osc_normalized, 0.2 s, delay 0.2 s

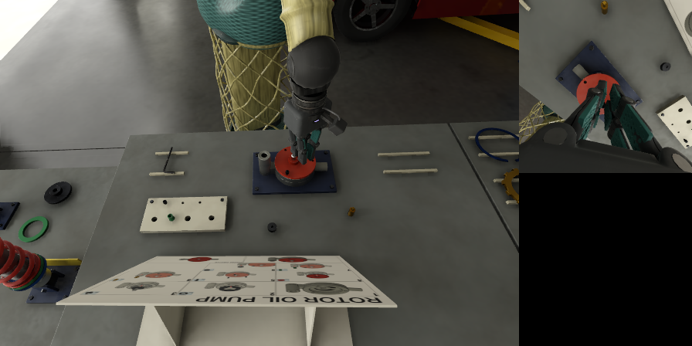R 734 -232 127, -1 -1 -100, 12 -99 1, 9. Base. Camera 1091 -475 632, -55 20 -81, 42 91 -6

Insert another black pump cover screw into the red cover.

[0.008, 0.071, -0.093, 0.000, 0.000, 0.000, 1.00, 0.000, 0.000, 0.000]
